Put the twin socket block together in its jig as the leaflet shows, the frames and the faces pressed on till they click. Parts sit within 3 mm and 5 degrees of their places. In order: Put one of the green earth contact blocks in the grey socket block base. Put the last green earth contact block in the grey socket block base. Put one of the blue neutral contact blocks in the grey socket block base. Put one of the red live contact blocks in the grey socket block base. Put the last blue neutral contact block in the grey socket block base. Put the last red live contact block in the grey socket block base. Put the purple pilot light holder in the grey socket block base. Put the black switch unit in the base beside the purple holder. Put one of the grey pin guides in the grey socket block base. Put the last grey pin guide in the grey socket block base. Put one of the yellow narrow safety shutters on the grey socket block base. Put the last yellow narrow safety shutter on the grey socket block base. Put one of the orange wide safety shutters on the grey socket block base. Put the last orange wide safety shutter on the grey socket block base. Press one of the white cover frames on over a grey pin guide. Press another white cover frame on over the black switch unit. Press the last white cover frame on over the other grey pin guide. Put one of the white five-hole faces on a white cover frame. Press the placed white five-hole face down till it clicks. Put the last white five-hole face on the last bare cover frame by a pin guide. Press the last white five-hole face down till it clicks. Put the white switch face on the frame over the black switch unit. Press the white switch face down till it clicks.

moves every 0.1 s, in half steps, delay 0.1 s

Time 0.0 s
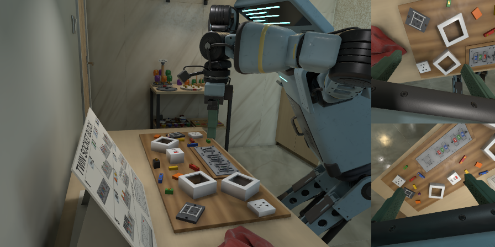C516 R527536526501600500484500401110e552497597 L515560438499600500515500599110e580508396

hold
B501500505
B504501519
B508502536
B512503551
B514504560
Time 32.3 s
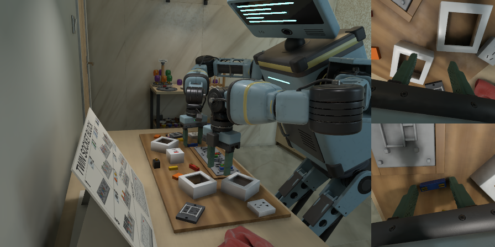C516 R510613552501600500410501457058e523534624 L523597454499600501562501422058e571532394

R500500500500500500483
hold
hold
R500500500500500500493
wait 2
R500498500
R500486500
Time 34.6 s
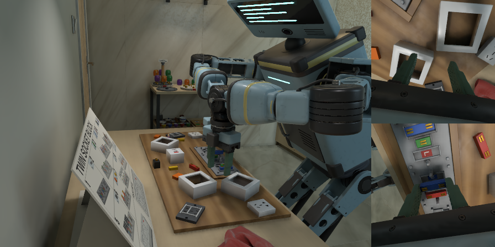C516 R531604510501600501403501474045e515531583 L523597454499600501562501422058e571532394

R500510500
hold
hold
hold
R499504502
R500508500
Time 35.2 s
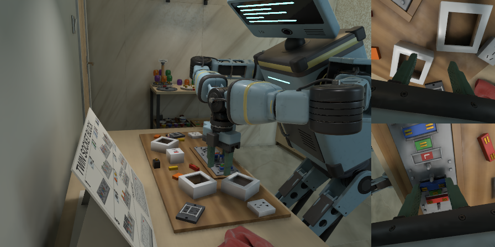C516 R532607510501600500403501474045e515532582 L523597454499600501562501422058e571532394

R500510500
R500510500
R500510500
R500508500
R500504500
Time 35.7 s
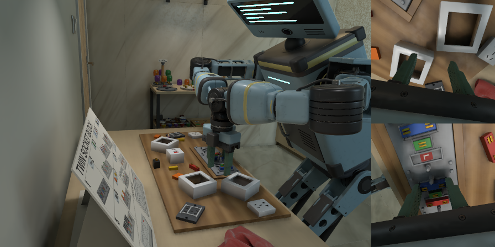C516 R532610510501600500403501475045e515534582 L523597454499600501562501422058e571532394

R500502500
hold
hold
R500502500501500498510
hold
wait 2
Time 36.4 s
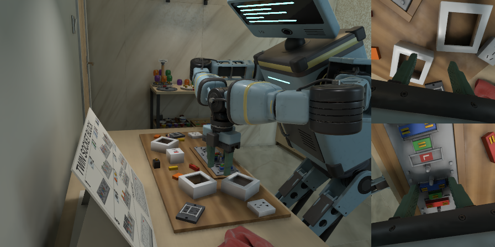C516 R532610510502600501403502475055e515534582 L523597454499600501562501422058e571532394

R500494500
R500482500
R496468505500504500500e499474506
R489458515500510500500
R472462534500522500500 L497500507
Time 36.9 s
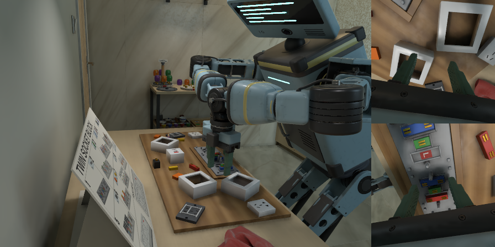C516 R531605510502600501403502477055e514531583 L523597454499600501562501422058e571532394

R452476556500536500500 L492500518
R439488572500548500500 L483500540
R434494578500558500500 L473500564
R433498580500564500468 L467500584
R434500578500566500500e515494572 L462500595e428498572
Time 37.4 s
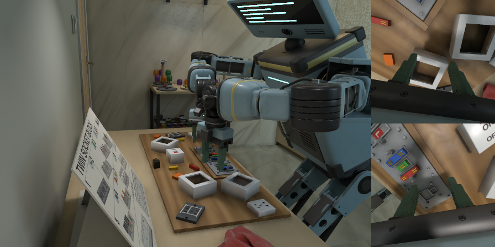C516 R516600527502600500402502519055e516528601 L519597465500600501562501422058e563533399

R437500577502568501500 L460504598500502500500e429498580
R437498577502568501500 L461508596e435504585
R435498577500568500500 L467516584
R434498578500566500500 L474524561
R437500577502562501500 L484528537
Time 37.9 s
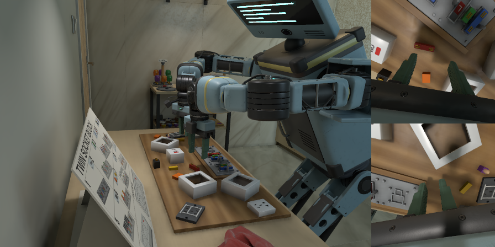C516 R498600549502600500434501575023e521527619 L509599490500600500561500421058e545534421

R438500574502556501500 L493524517
R447502564500544500500 L498516504
R459506550499530502500e511498520
R471508533501520503500
R483508519502512501500 L500500500
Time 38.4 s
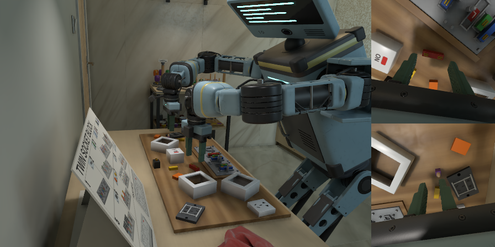C516 R484601566501600499471501596023e525528628 L507604494500600501561501421058e543537426

R492510508
R497504503
hold
hold
hold
L500510500
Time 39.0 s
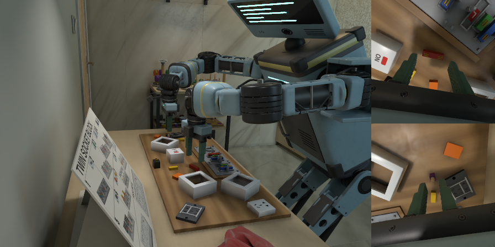C516 R482602568501600500475500597023e525529629 L507604494500600501561501421058e543537426

L501522498
L501532498
L498534499
L497528501
L500518500500500500483
